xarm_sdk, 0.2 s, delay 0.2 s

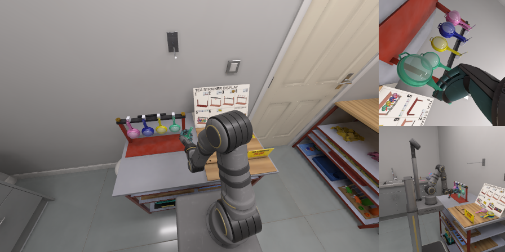R 484 85 989, 85 -47 -24, 52 83 22, 11, tips 13 27 104, 17 50 105, 3 50 105. Base. Head -8 47. Camera 18 148 1554, 67 -9 -73, -14 -99 0
arm.set_servo_cartesian([483.7, 85.4, 988.5, 137.0, 70.8, 106.6])
arm.set_gripper_position(114)
arm.move_thumb(12.6, 26.8, 104.5)
arm.move_index(17.2, 50.2, 105.2)
arm.move_middle(3.0, 50.3, 105.5)
base.move(0.0, 0.0, 0.0)
head.move(-8.0, 47.1)

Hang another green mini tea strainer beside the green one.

arm.set_servo_cartesian([484.2, 159.8, 1020.6, 113.2, 88.4, 111.0])
arm.set_gripper_position(0)
arm.move_thumb(13.9, 36.1, 101.7)
arm.move_index(17.0, 44.0, 103.2)
arm.move_middle(3.2, 47.2, 104.3)
base.move(0.0, -0.2, 0.0)
